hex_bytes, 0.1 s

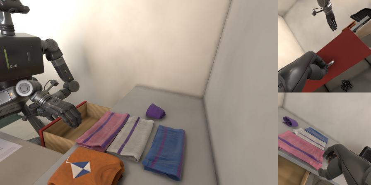R -253 412 557, 36 93 3, 89 -34 -29, 40, tips 15 20 124, 21 74 125, 4 75 125, -13 75 122, -27 77 109. L -449 612 809, 75 62 -23, -58 79 20, 0, tips 15 -46 123, 20 -53 125, 3 -49 124, -12 -54 121, -28 -59 110. Base. Camera 1304, 4 40 92, 100 -9 0

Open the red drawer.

80080080080080080095A8008008008008008008008008008008008008008008007FA8107EB800800800FFF800800800800800800800800800800800800800800800800800800
